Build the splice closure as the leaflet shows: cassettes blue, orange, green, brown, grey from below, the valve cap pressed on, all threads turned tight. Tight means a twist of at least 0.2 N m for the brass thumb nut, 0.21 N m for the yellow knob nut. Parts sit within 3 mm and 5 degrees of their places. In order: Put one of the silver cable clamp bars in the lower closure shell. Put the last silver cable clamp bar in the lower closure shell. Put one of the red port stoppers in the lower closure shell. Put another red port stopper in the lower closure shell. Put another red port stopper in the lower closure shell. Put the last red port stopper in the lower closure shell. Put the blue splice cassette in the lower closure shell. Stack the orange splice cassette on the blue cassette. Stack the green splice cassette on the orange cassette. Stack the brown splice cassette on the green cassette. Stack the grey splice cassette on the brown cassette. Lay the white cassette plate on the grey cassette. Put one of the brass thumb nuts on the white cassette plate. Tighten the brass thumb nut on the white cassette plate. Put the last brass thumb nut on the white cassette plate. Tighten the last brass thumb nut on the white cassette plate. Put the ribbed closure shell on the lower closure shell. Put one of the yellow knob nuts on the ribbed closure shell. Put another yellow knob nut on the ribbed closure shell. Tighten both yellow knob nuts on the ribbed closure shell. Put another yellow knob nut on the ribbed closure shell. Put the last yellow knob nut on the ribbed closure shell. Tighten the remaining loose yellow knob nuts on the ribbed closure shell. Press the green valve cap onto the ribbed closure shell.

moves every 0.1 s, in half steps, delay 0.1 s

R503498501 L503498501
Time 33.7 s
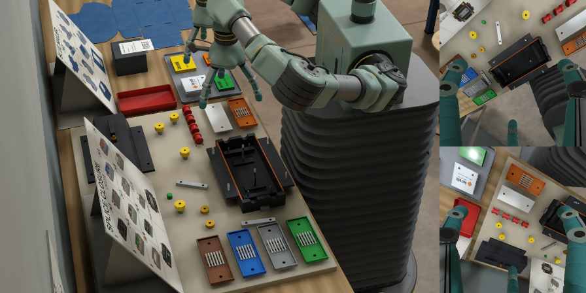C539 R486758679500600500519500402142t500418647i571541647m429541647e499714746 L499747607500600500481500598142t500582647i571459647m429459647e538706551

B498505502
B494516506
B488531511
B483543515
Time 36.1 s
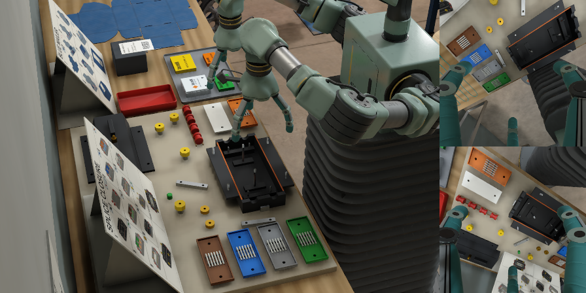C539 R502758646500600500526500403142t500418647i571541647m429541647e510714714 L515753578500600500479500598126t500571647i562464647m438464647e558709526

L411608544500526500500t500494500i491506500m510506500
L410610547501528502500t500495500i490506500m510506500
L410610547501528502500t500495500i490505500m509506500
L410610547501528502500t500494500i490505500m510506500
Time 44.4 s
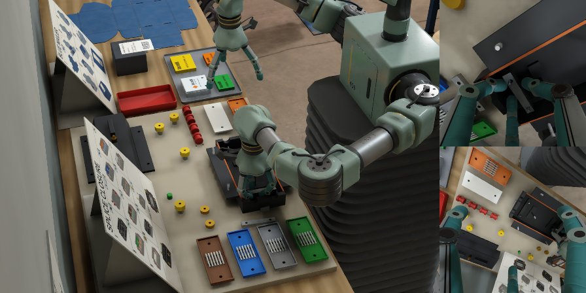C539 R502758646500600500526500403142t500418647i571541647m429541647e510714714 L516813584503600500474501597028t500524646i519490645m482489646e549749523

L501484497i509494502
R503500495500496500500t500504500i497498500m503498500 L499470498i508494503
R504510478500478500500t500512500i490494500m510494500 L499460498i505496502
R507524456501454502500i490494500m510494500 L503456495500496500500i498500500
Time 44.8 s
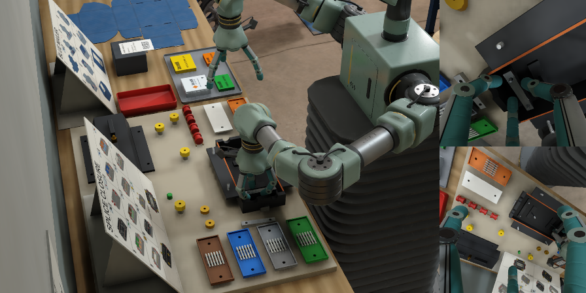C539 R502758646500600500526500403142t500419647i570540647m430540647e510714714 L516811584503600500474501597035t500524646i526486647m480488646e549748523

R513542427503424501500t500510499i491495499m509495499 L511450469501474502500i494503499
R519556404503400501500t500507500i491495500m509495500 L522446435501446502500i493503498
R520566389503384501500t500506500i490495500m510495500 L535444395501416502500
R520568383501378504500t500505500i490494500m510494500 L544446371501394502500t500505500i501499499m495498500
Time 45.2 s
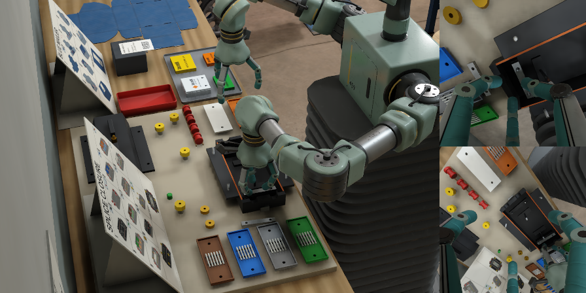C539 R504766633500600501569501428115t500434647i556532647m444532647e505716699 L518801577502600501455500589032t500524646i522487647m480488646e557742515

R518568383499378504500t500506500i490494500m510494500 L549446359498382501500t500513500i510494500m488494500
R519566385499378504500t500507500i490494500m510494500 L548446357498380501500t500521500i518490500m482490500
R518568388499378503500t500508500i490494500m510494500 L549446359498380501500t500524500i522488500m478487500
R518568388499376503500t500508500i490494500m510494500 L546448364498384501500
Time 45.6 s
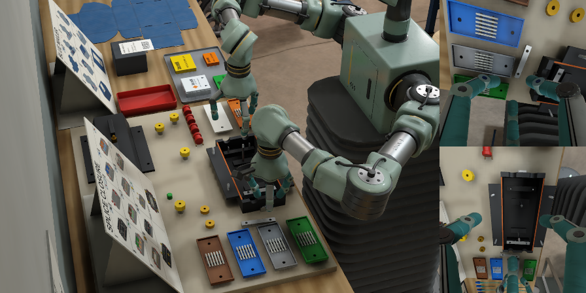C539 R507779611497600501600503496091t500441647i544525647m456525647e504720679 L526792552500600502407500538061t500540647i533481647m467481647e579740501

R518568388497376503500t500509500i490494500m510494500 L540454385496400499500
R518568390497378503500t500509500i489494500m511494500 L530464413497422499500
R516568390496378501500t500510500i489494500m511494500 L519478452497456499500
R516568390496378501500t500512500i490495500m510494500 L509490481497480499500t500501500i501499500
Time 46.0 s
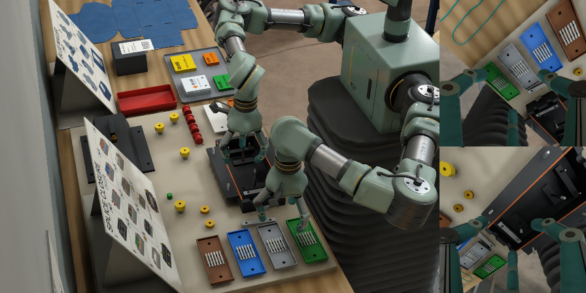C539 R510792590497600498575504566065t500452647i532519647m468519647e506726660 L533785532499600501402500479089t500552647i545474646m455474647e592739495

R515566391494378502500t500512500i495497500m505497500
R515564393494384500500t500512500i497498500m503498500
R512552410496402499500t500502500i496497499m504498499
R510538432496426501500t500510497i485491494m515491494 L501496504
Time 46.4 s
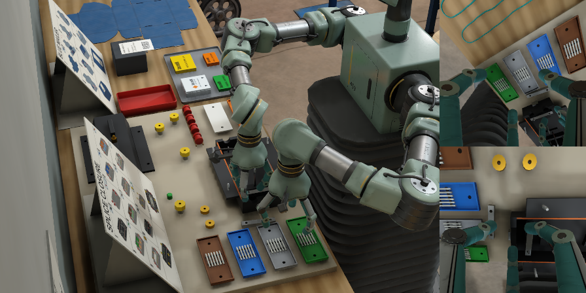C539 R512804570500600495511505599045t500467647i525515647m475514647e513735642 L533784530500600500403500475090t500553647i546474646m454474646e592738495

R506520465496456501500t500503500i498499500m502499500
Rt500510497i491495496m509495496
R501500502t500501502i508505503m492504503
Rt500500501i506504502
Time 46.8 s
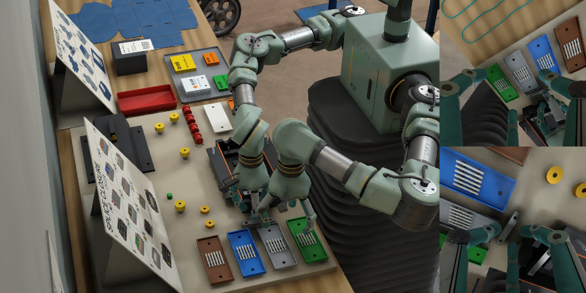C539 R513808563502600494484507599027t500474645i517510644m483510644e515737637 L533784530500600500403500475090t500553647i546474646m454474646e592738495

hold
Rm497502501
hold
R503494503
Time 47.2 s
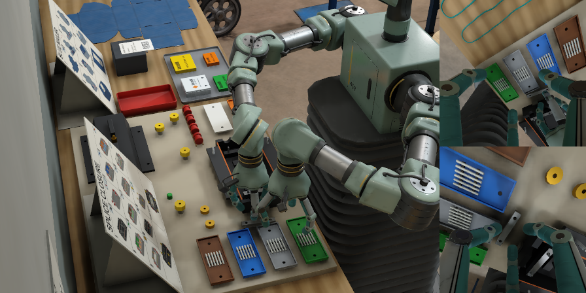C539 R513808563502600493484507599039t500472647i523514647m476513647e515737637 L533784530500600500403500475090t500553647i546474646m454474646e592738495

R504494505
hold
hold
hold
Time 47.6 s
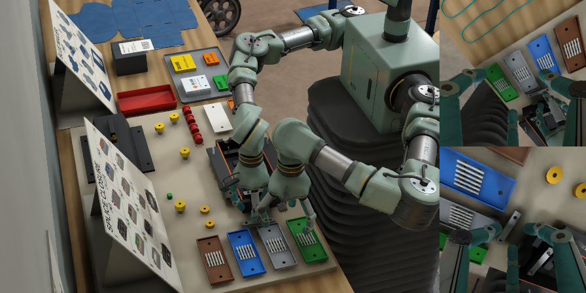C539 R514808564502600493485507599039t500472647i524514647m476513647e515737637 L533784530500600500403500475090t500553647i546474646m454474646e592738495

hold
R501498502
hold
hold
R501498504
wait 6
R503498501
hold
hold
hold
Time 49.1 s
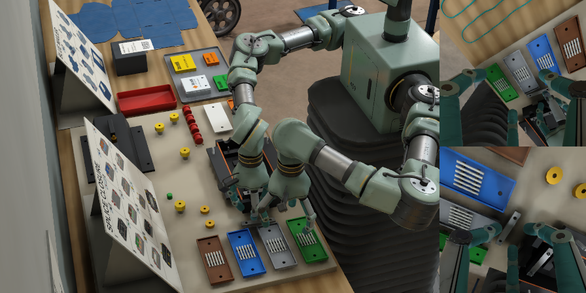C539 R513808563502600493485507599039t500472647i524514647m476513647e515737637 L533784530500600500403500475090t500553647i546474646m454474646e592738495

R501498504
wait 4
R501496504500502500500
hold
hold
hold
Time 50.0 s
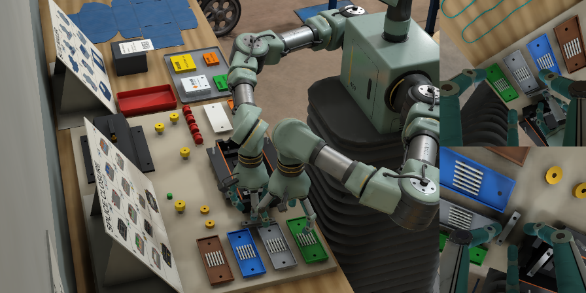C539 R513808564502600493485507599039t500472647i524514647m476513647e515737637 L533784530500600500403500475090t500553647i546474646m454474646e592738495

hold
R503498501
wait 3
R501518502498498501500
R500538500
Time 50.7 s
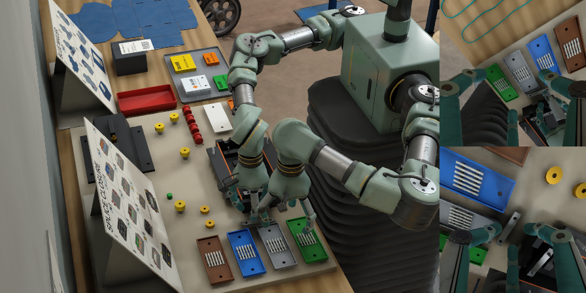C539 R513809563502600493485507599039t500472647i524514647m476513647e515738637 L533784530500600500403500475090t500553647i546474646m454474646e592738495

R500552500
R499546498t500504500i496498500m504498500
R502530499t500512500i490494500m511494500
Rt500512500i489494500
